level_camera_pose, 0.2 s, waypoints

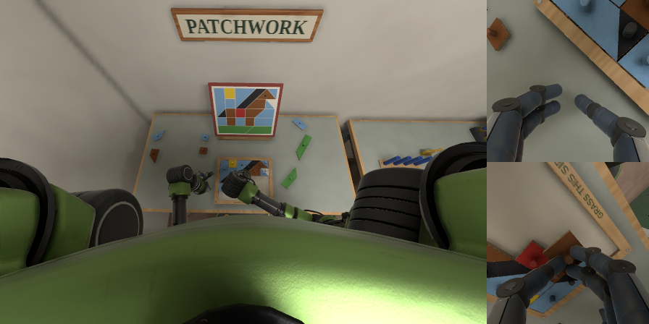R -34 801 183, -21 98 -3, -63 -16 -76, 1, tips 0 -11 145, 12 11 148, -12 5 145. L -204 825 217, -2 91 41, 59 34 -73, 15, tips 0 17 145, 12 -15 146, -12 -16 146. Base. Head -2 69. Camera 1674, 0 93 36, 100 0 0
R491700296479598497437484424001t500500500i500500500m500500500 L449706304498591541559534427015t500500500i500500500m500500500 B500500500 E500500

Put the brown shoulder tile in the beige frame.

R484704297489599492445487418000t500505498i500493497 L429706313493590542519543412016
